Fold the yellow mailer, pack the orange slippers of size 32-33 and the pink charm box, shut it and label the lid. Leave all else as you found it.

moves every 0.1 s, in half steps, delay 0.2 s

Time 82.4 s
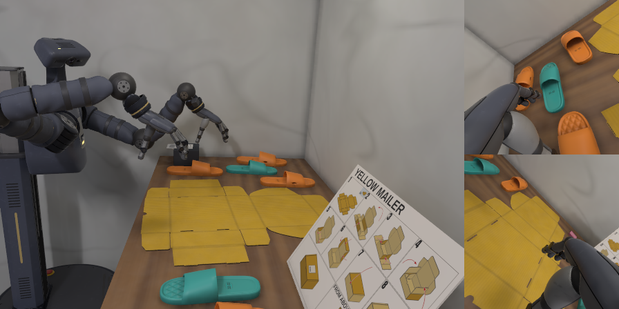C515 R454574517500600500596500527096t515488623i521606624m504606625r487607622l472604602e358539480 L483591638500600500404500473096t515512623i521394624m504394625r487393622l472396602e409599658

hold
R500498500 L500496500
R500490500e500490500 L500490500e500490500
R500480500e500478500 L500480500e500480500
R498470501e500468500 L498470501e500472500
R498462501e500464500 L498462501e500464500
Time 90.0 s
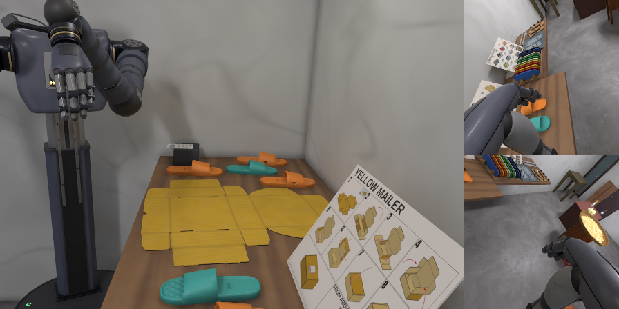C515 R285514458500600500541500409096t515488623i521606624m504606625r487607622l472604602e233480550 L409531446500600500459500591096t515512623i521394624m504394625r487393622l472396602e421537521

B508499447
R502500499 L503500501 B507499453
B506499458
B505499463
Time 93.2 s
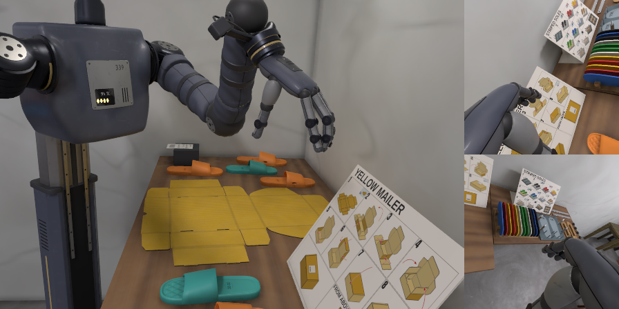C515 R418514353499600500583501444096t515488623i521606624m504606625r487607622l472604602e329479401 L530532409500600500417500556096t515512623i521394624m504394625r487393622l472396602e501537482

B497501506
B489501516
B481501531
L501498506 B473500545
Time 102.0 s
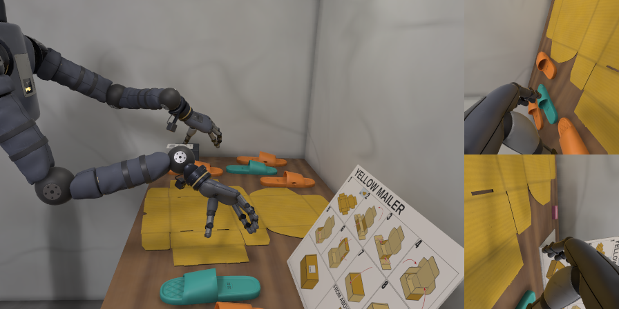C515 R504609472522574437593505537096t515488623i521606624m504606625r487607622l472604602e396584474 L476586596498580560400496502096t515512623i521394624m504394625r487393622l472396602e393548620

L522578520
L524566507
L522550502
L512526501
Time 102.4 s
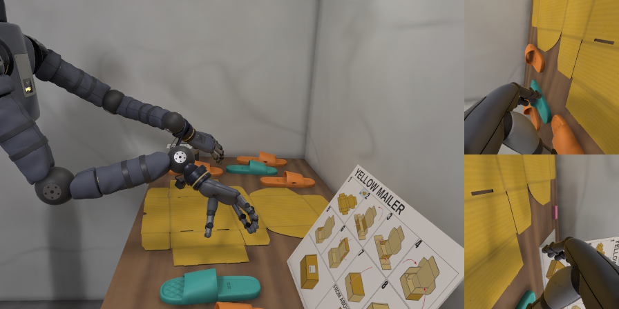C515 R504609472522574437593505537096t515488623i521606624m504606625r487607622l472604602e396584474 L479604605499574567400495505096t515512623i521394624m504394625r487393622l472396602e390553620

hold
L500500500
hold
R500504500 L500504500e503496501
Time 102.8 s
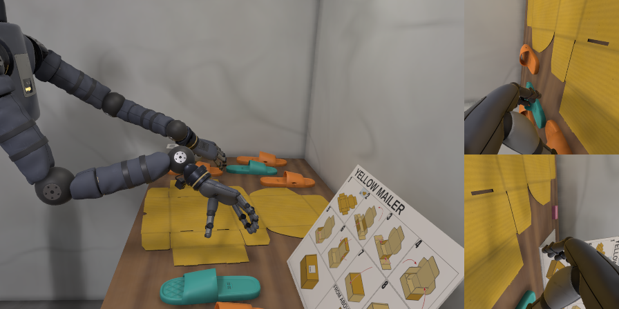C515 R504609472522574437593505537096t515488623i521606624m504606625r487607622l472604602e396584474 L481609605499574567400495505096t515512623i521394624m504394625r487393622l472396602e391555616

R505522502e505498488 L504522500e505500493
R513542502e512496475 L508540502
R514548501500498500500e516494471 L509550500500498500500
R512548501e515492474 L508548498
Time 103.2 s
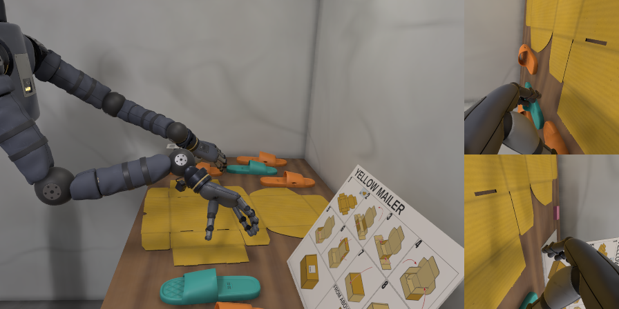C515 R505613473522574436593505537096t515488623i521606624m504606625r487607622l472604602e397583472 L482613605499574567400495505096t515512623i521394624m504394625r487393622l472396602e392556615

R506540499e512494475 L504540500500500500500
R499530498500500500500e508496473 L500530500
R485516497e496502468 L487516498
R469506494e482508462 L475504495
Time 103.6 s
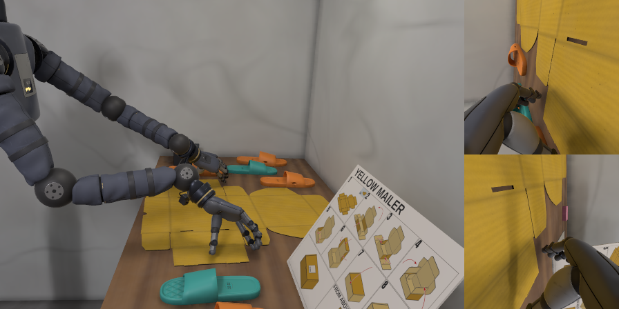C515 R507622473522574436592505538096t515488623i521606624m504606625r487607622l472604602e399582466 L483622605499574567400495504096t515512623i521394624m504394625r487393622l472396602e392559610

R450502491e464516463 L462500493
R436500487500502500500 L454500491500502500500
R428500484500504500500 L446500488500504500500
R425500484501504502500 L441500487
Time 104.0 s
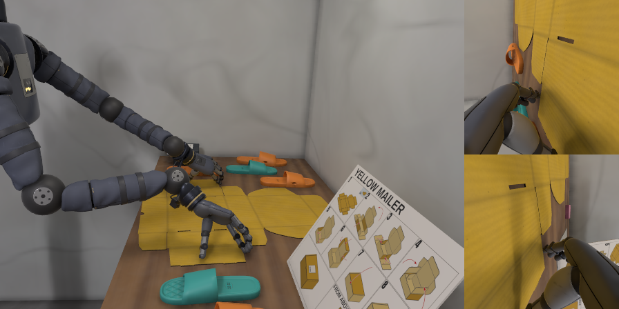C515 R499623471522574437592505538096t515488623i521607624m504606625r487607622l472604602e395584460 L478623604499574567400495504096t515512623i521393624m504394625r487393622l472396602e389560613

R425500484499504503500 L438500486501504502500
R426500481498504501500e431520490 L438500486i501501501
R426500481498506501500i501499501e429516491 L438500486500504500500
R425500484 L440500485500504500500i501502501
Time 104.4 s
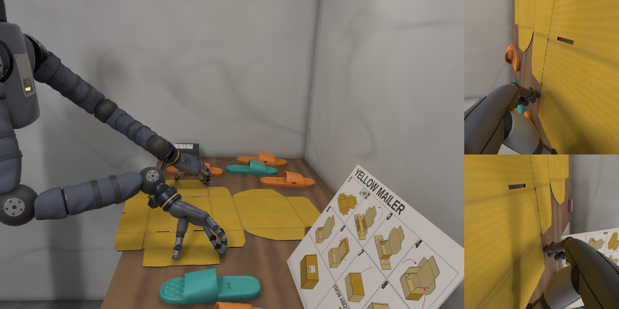C515 R483623468520574436593505535096t515488623i521607624m504606625r487607622l472604602e381588455 L465623601501574567400495508096t515512623i521393624m504394625r487393622l472396602e382562620

R425500484500504500500i501498501 L440502485499504503500
R427502483500504500500 L440502485499504503500e473502521
R437502484498504501500 L450500488i501500500e478500519
R450500488498504501500 L463500490500502500500e483502511
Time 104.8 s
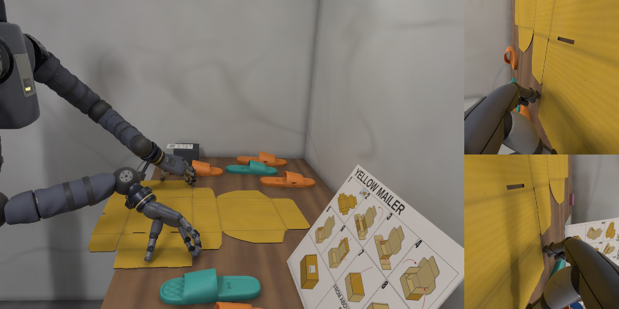C515 R466623465519574436594504533096t515488623i521605625m504606625r487607622l472604602e366591452 L452623598503574567401495511096t515512623i521394624m504394625r487393622l472396602e374564625

R472500495 L480502497
L495502498
Ri500499500 L500500500501500502500
Ri500499500
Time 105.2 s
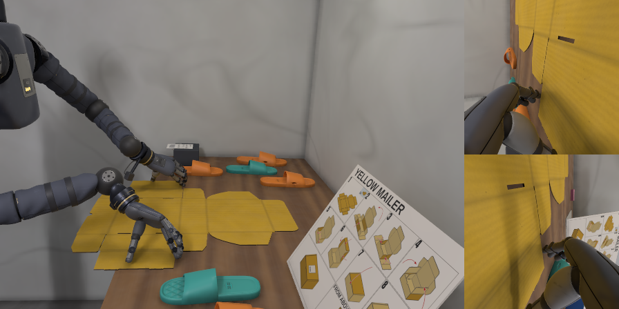C515 R457623463517574435595505531096t515488623i521605624m504606625r487607622l472604602e356591449 L445623596505574567401496512096t515512623i521394624m504394625r487393622l472396602e370564629

Ri500501500
R500490500e503490501 L500490500e502488499
R500474500e503472501 L500474500i500502501e502472499
R502458499e503460501 L503458501i499501500e500458500
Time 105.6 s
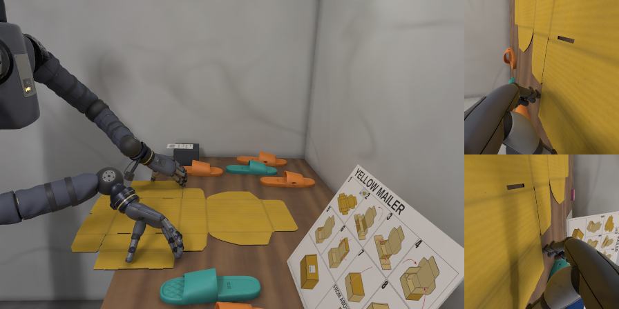C515 R457623463517574435595505530096t515488623i521606624m504606625r487607622l472604602e356591449 L445623596504574567401495512096t515512623i521394624m504394625r487393622l472396602e370564628

R500452500e503456501 L500452500i499500500e501456502
R500452500e500458500 L500452500e501456502
R500462500e500458500 L500462500i500497499e500460500
R500480500e498470501 L500478500e499474498
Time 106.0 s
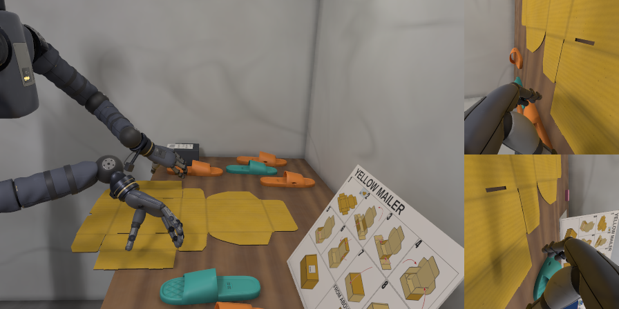C515 R458613463517574435595505531096t515488623i521606624m504606625r487607622l472604602e357584449 L445613596504574567401495512096t515512623i521397625m504394625r487393622l472396602e371557629

hold
hold
hold
hold
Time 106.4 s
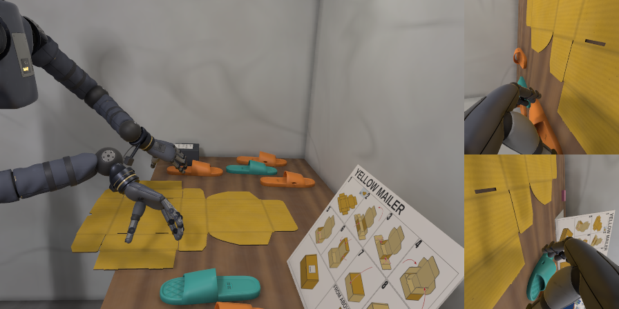C515 R458610463517574435595505531096t515488623i521606624m504606625r487607622l472604602e357577449 L445610596504574567401495512096t515512623i521394624m504394625r487393622l472396602e370551628

R498498501 L503498501497498499500
R491500509502494504500 L510494501486488499500
R481500519506486506500 L520490503472476499500
R471500530507476508500 L529488503461468499500
R462502539507470510500 L533486503452462496500
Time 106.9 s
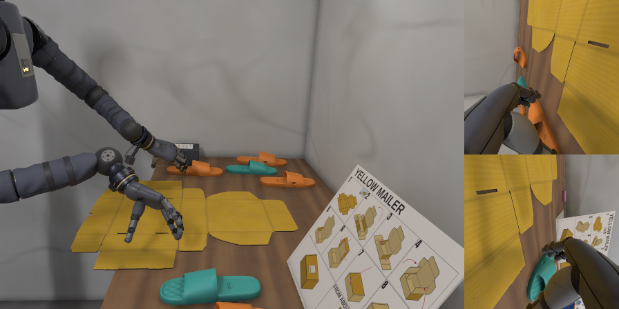C515 R457610464517574436595506532096t515488623i521606624m504606625r487607622l472604602e356578449 L446609596502577564400496509096t515512623i521394624m504394625r487393622l472396602e371551628

R455502543508466511500 L534484504450458495500
R454502545509466513500 L535484506451458497500
R455502547511464512500 L533486507451458497500e506498499
R455504547511464512500 L532486505451458497500
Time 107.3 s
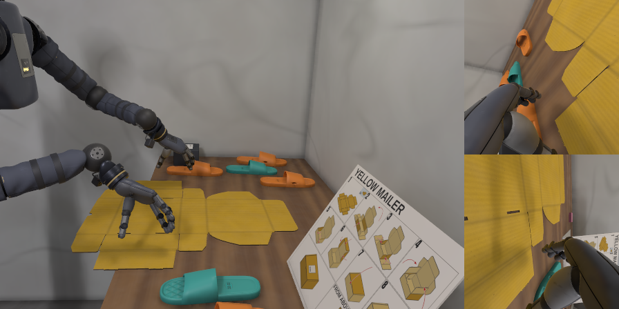C515 R450610472525579444585510552096t515488623i521606624m504606625r487607622l472604602e352575442 L452607596490594534402496482096t515512623i521394624m504394625r487393622l472396602e371552627

R455504547509464513500 L532486505450458495500
R455502547509464513500 L530488504450458495500
R455502547509464513500 L531490506451458497500
R455502547511464512500 L531490506451460497500
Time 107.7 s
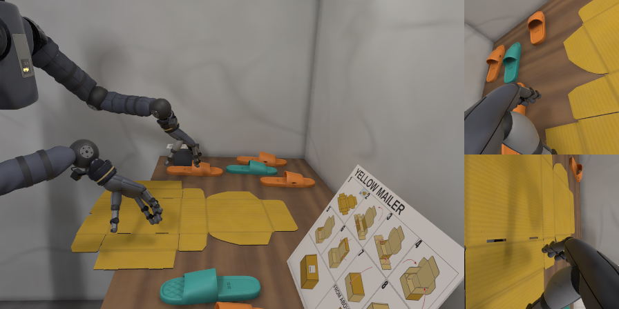C515 R440611483531585458567512573096t515488623i521606624m504606625r487607622l472604602e350572434 L459604595487599493411485456096t515512623i521394624m504394625r487393622l472396602e372552626

R457502546511464512500 L530492504451460497500
R457502546509464513500 L527492504451458497500
R457502546509464513500 L527492504452458496500
R455504547512464514500 L527494504452458496500
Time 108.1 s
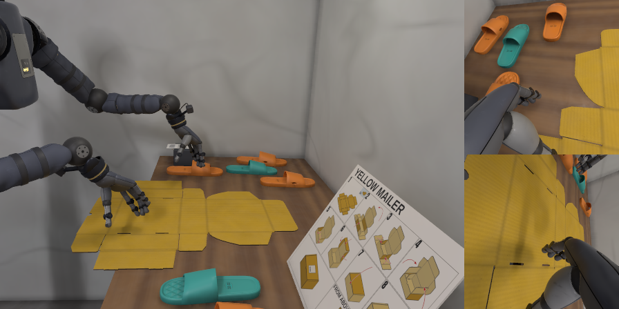C515 R429612495532591475540511591096t515488623i521606624m504606625r487607622l472604602e354568426 L467602594498587450430463439096t515512623i521394624m504394625r487393622l472396602e371555623

R457504546512464514500 L529494503450458495500e494512485
R459504545509464513500 L528494501450458495500e494514485
R460504544509464513500 L527496499451458497500
R461508542509466513500 L527496499451458497500
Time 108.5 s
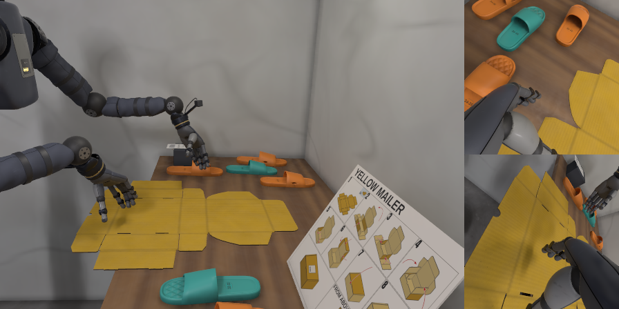C515 R421613505529595488517507598096t515488623i521606624m504606625r487607622l472604602e359566423 L473599594517566427447444437096t515512623i521394624m504394625r487393622l472396602e371557621

R470520532507476510500 L527496499451458497500
R480532522506486506500 L525498496452458496500
R491536512 L521502493452460496500
R497536504500498500500 L522510490458464498500
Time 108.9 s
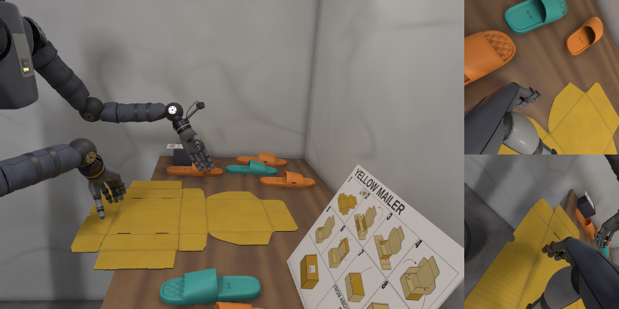C515 R413615514522598500493501600096t515488623i521606624m504606625r487607622l472604602e365566423 L480597593543536417464423448096t515512623i521394624m504394625r487393622l472396602e369561616

R497532499500498500500 L529530482474478498500
R500526500 L537548476
R502524499 L534552475
R502522499 L528546476
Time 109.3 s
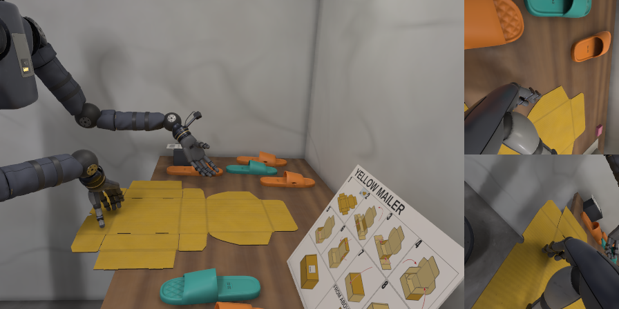C515 R411623516521598502490500599096t515488623i521606624m504606625r487607622l472604602e365567425 L486599591563512423474410465096t515512623i521394624m504394625r487393622l472396602e369566607

R500514500 L519526467
L515508456
R500498500 L516502446
R500496500 L519500438
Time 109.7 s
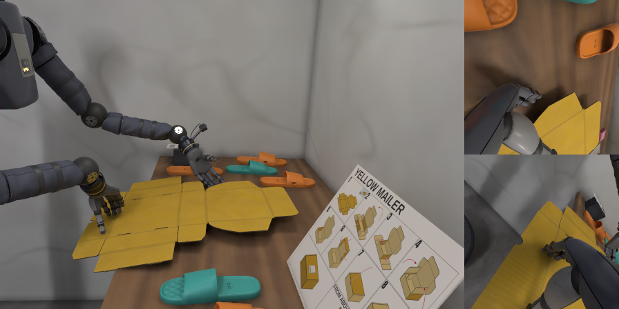C515 R412627516521598502490500599096t515488623i521606624m504607625r487607622l472604602e365567425 L492608585563511423473410465096t515512623i521394624m504394625r487393622l472396602e377563601

R502496499 L517500443
R502496499 L514500454
R500488500 L508500473
R503478501 Ll498499499
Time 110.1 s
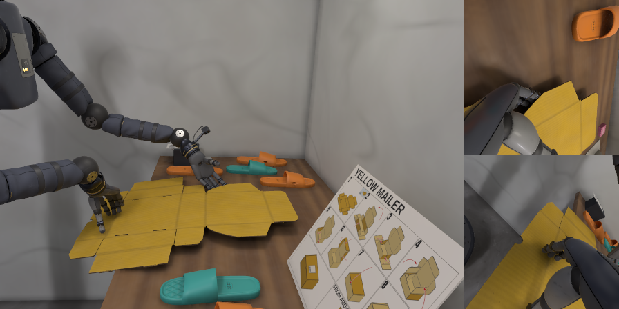C515 R412626516521598502490500599096t515488623i521606624m504606625r487607622l472604602e365567425 L496608573563511423474410465096t515512623i521394624m504394625r487393622l473396602e380563595

R513464502500500504500
R531456503499500507500e530502509
R563468507498500505500 Li500501501l500498499
R590488511
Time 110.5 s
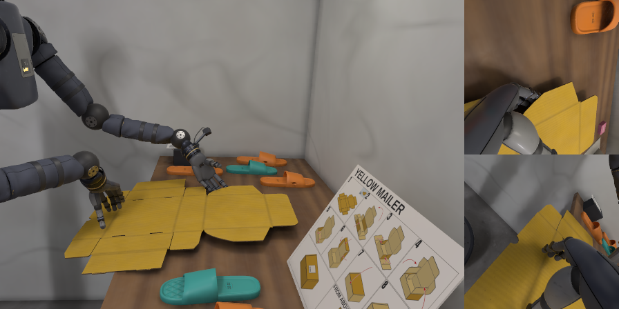C515 R413620516519598502490500599096t515488623i521606624m504606625r487607622l472604602e369567425 L497608570563512423474410465096t515512623i521394624m504394625r487393622l472398603e381563593

R605496514499500503500
R602500513
R577518508 Li501501501
R546536505
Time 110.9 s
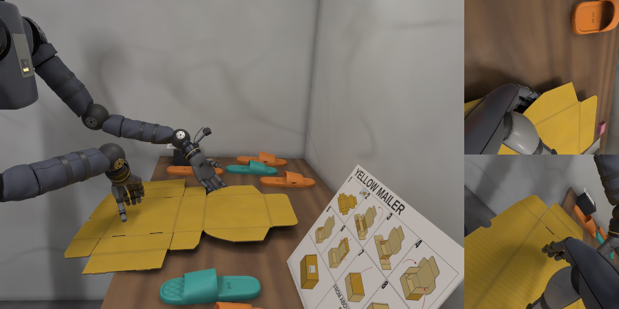C515 R430617517517599501490500599096t515488623i521606624m504606625r487607622l472604602e380567431 L497608570563511423474410465096t515512623i521394624m504394625r487393622l472396603e381563593

R517540502500500500500 Ll500498499
R503532501
R499522498
Ll499498499
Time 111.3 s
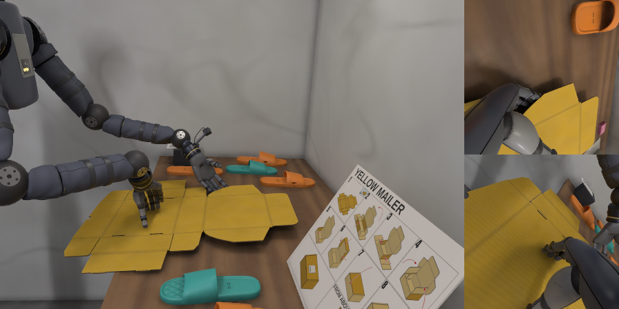C515 R442623519516599502489500599096t515488623i521606624m504606625r487607622l472604602e387568436 L497608570563511423474410465096t515512623i521395625m504394625r487393622l472397603e381563593

hold
hold
Li500499500
Rm499502501
L504504500
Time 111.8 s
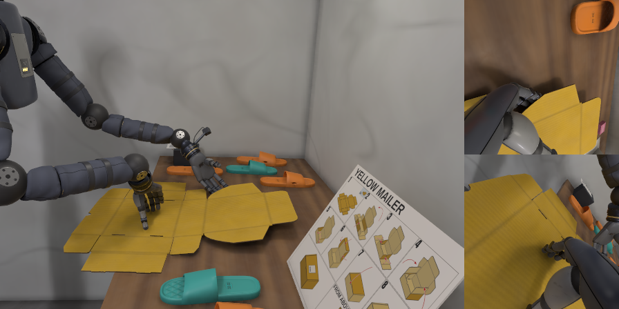C515 R442624519516599504489498599096t515487623i521606624m504606624r487607622l472604602e386568436 L496608570563511423474410465096t515512623i522395624m504394625r487393622l472395602e381563593

Rt501501500 L505504502
Rm499502501 Li500502501
Rm499502502
Rt501502501 Li500503501
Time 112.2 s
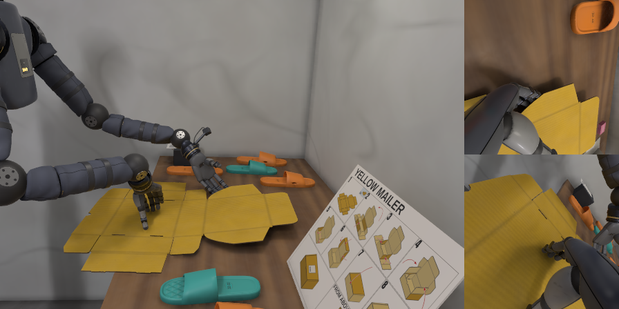C515 R442624519517599504489498599096t515487623i521606624m504606625r487607622l472604602e386568436 L497608570563511423474410465096t515512623i521393624m504394625r487393622l472396602e381563593

Ri499499500
Rm499503501
Ri500501500
Ri501501500m499503500 Ll499497498
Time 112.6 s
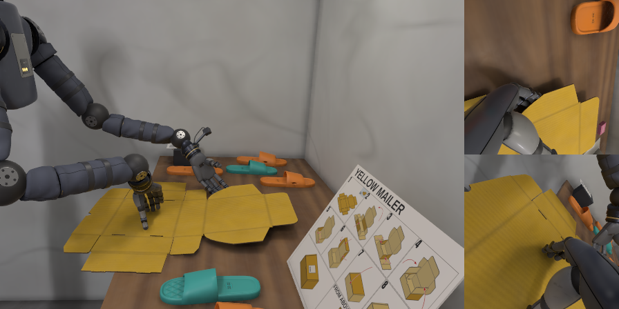C515 R442623519517599504489498599096t515487623i521606624m504605626r487607622l472604602e386568436 L497608570563512424474410465096t515512623i521394624m504394625r487393622l472396603e381563593

L508502489500504500500
Rm499504500 L512504475500508500500
L515504465500510500500l499497498
Rm501503500 L515502465500510500500
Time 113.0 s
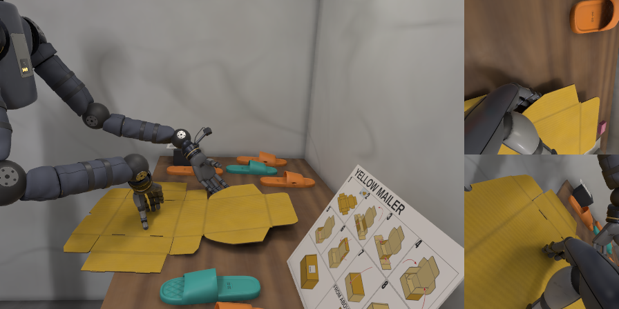C515 R442623519517599504489498599096t515488623i521606624m503606626r487607622l472604602e386568436 L497608569562512423473410465096t515512623i521395624m504394625r487393622l472396603e382562593

Rm502503500 L505492472500514496500
Rm503502500 L492478489503518489500i499501500l498495497
Rt498503501m504501500 L482468501507522483500i498501500l499498499
L479466502507526480500l501500500
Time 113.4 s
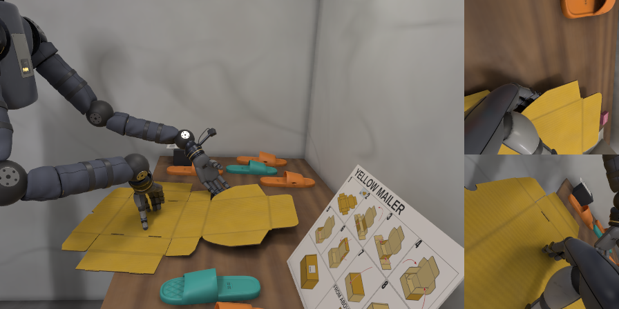C515 R442624519517599503490498600096t517487623i521606624m502608625r487607622l472604602e386568436 L499607563556511418469411467096t515512623i522394624m504394625r487393622l472396602e386560590

Rm504500500 L479468502509528479500l501502501
Rt497504501 L480466504511530478500
R495516498496498502500i500499500m504499501 L476464506510528476500i500499500e482502530
Rm504498501 L470464507510526476500
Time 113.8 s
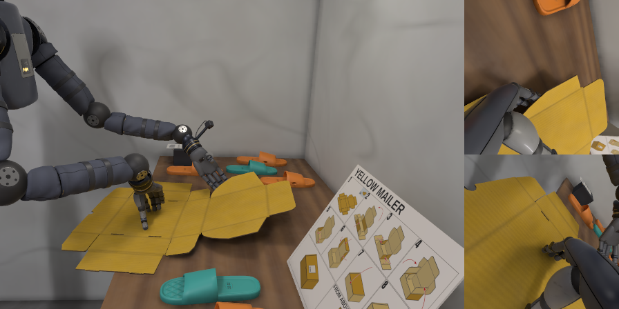C515 R442624519517599503491499600096t517487623i521606624m503609625r487607622l472604602e386568437 L493600563540510409450419469096t515512623i520396625m504394625r487393622l472396602e382562594

L465466507512526475500
Rt497505501m504497501 L463466507512526475500
Rt496505501 L460468506512524475500i501502501
Rt496506501i499499500m504496501 L457472505513522475500
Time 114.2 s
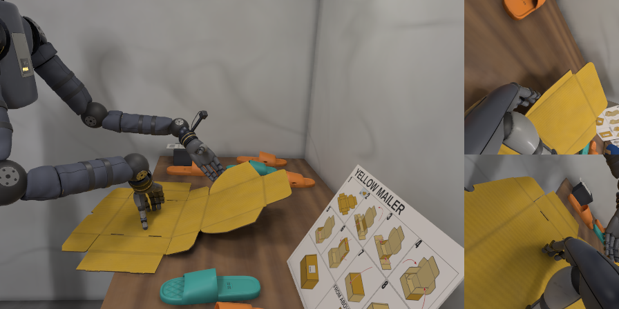C515 R442623519516599503491498600096t516486623i521606624m504609625r487607622l472604602e386568437 L486593565524512404431433474096t515512623i520393623m504393625r487393622l472396602e377563600

L454478504513522473500i501499500
Rm504495502 L453480505512520471500
Rt498507502 L451482506512518471500
Rt499507502i500498501m503495502 L451484506513518473500
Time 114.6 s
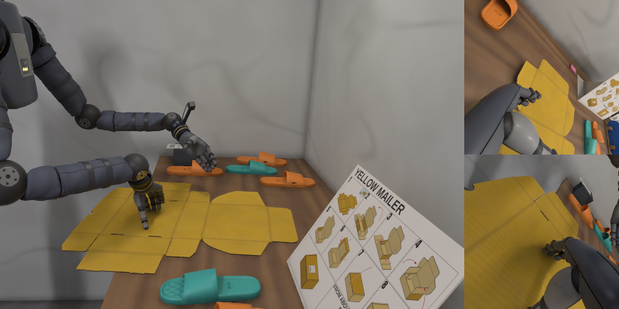C515 R442624519517599503491498600096t514487622i521606624m504608624r487607622l472604602e386568437 L475587566511518402415450481096t515512623i521395624m504393625r487393622l472396602e370566605

Rt500507502i500497501m503495502 L448490505509516470500
Rt500507502i500496501m503494502 L444494505505514468500
Ri500496501 L439500506504512466500
Rt501506501i500495501 L440504503504512466500
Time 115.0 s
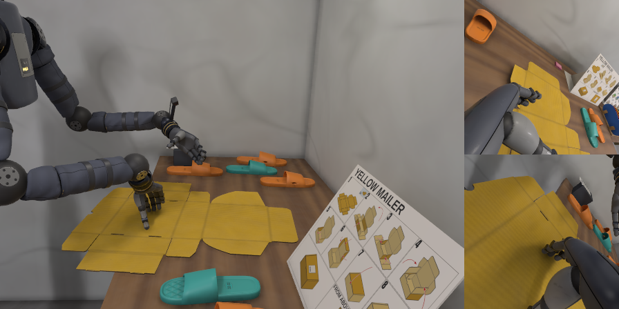C515 R442623519517599503491498600096t513488623i521604624m505608625r487607622l472604602e386568437 L464584567504524403405472489096t515512623i521395625m504393625r487393622l472396602e360569609

Rt501505501i500493502m502494501 L443510504502510465500
Rt501504500i500492502 L443514504502510465500
Ri500491503m502494501 L447518503501510468500
Rt502504500m502494501 L454516502500508470500
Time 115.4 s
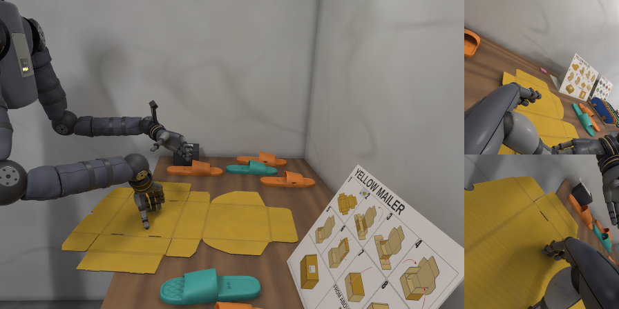C515 R442623519517599504490498600096t513489623i520602625m505607625r487607622l472604602e386568437 L449585568503526404400501497096t515512623i521395625m504393625r487393622l472396602e344574607

Rt503503501m501494501 L485506501499504489500
Rt503503501 L525494500499498514500
Ri501493501 L553488501500492530500
Rt504504502i502495501 L561488499498490535500
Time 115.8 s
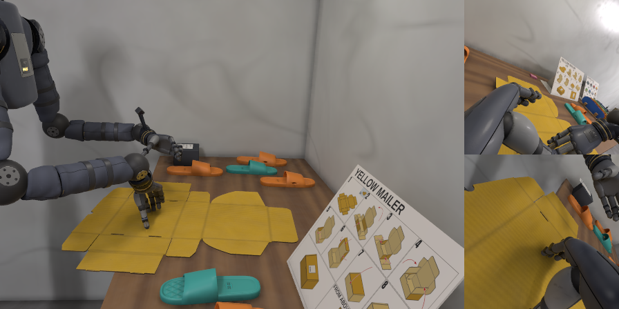C515 R442623520517599504490498599096t513489622i520600626m505606626r487607622l472604602e387568437 L444587569502525403401511501096t515512623i521395625m504393625r487393622l472396602e340575604

L563490498497490536500
Rt504504501m500497501 L562494501496488534500
Rt504502500 L562500501496486534500
L562504501494486535500
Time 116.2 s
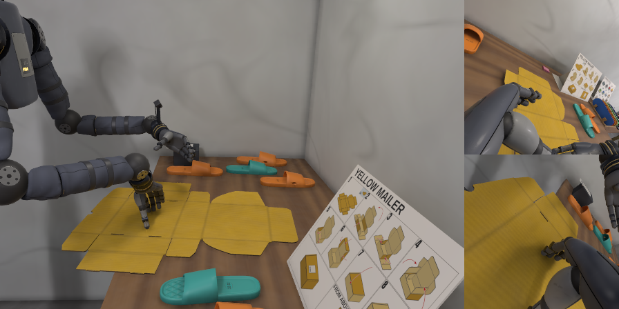C515 R442623520517599504490498599096t514490623i520601626m505605626r487607622l472604602e387568437 L458584569503524403402483492096t515512623i521395625m504393625r487393622l472396602e353571609

Rt505502500m499497500 L562508501493486533500
Rt505502501m499497500 L560512502492484532500
Rt505503501i502494501 L556518502489482531500
Rm499499500 L552522504488480529500
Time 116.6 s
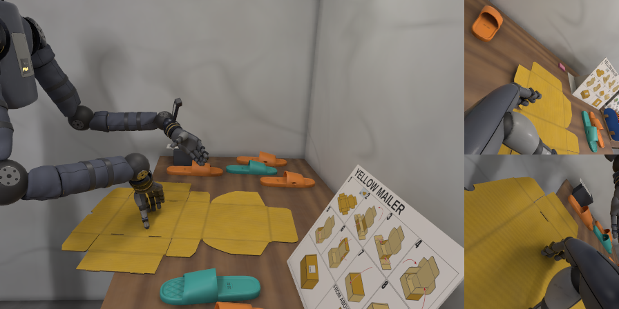C515 R442623520517599504490498599096t514490622i520601625m505605626r487607622l472604602e387568437 L469585569507521402409461485096t515512623i521395625m504393625r487393622l472396602e362568609

Rt505503501i502493501 L547524507488480529500
Rt506503501i502491502m499500500 L541526509488480529500
Ri502489503m500501500 L536528512495482528500
Ri502488503 L530526518505484529500
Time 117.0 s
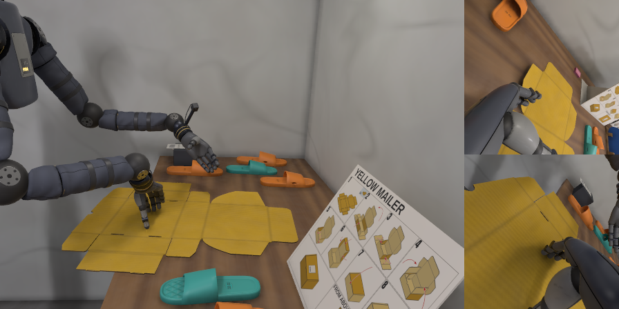C515 R442623520516599503490498599096t514490623i520602625m504604625r487607622l472604602e387568437 L480589570517515403423441477096t515512623i521395625m504393625r487393622l472396602e372565606

Rt506502501i502490502m500502500 L521524523511488533500
L516524525514490534500
L513524527513490532500
L512522526513490527500
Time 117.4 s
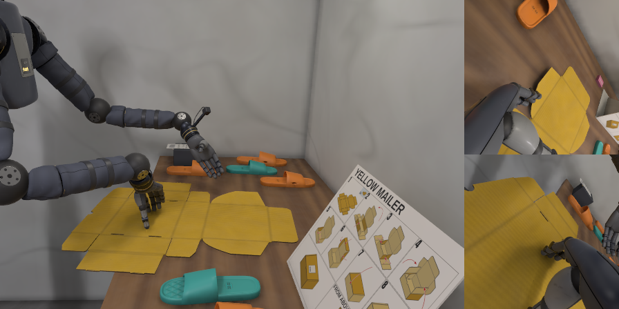C515 R442623520516599504490498599096t515490623i521601625m504606625r487607622l472604602e387568437 L486596575523525406444425466096t515512623i521395625m504393625r487393622l472396602e381558607

L507516517509494520500
L503506505
hold
Rt505502500
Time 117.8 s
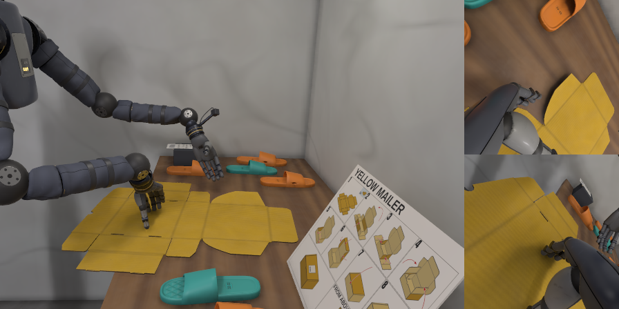C515 R442623520516599504490498599096t515490623i521601625m504606625r487607622l472604602e387568437 L488599579523534409457420459096t515512623i521395625m504393625r487393622l472396602e385555607

hold
Rt505502500
Rt507501501
hold
Rt506502501
Rt504502500i501490503
